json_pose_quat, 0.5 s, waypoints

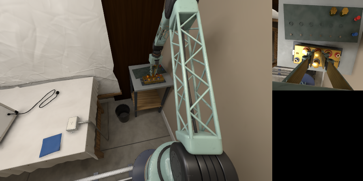R 902 -188 88, 0 0 -100, 0 -100 0, 28. Camera 55 194 859, 63 -13 -77, -20 -98 0
{"arm": {"position": [0.902, -0.188, 0.088], "rotation": [0.000, -1.000, 0.002, 0.000], "gripper": 0.028}}

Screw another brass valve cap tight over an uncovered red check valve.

{"arm": {"position": [0.902, -0.188, 0.089], "rotation": [0.000, -0.980, -0.198, 0.001], "gripper": 0.041}}
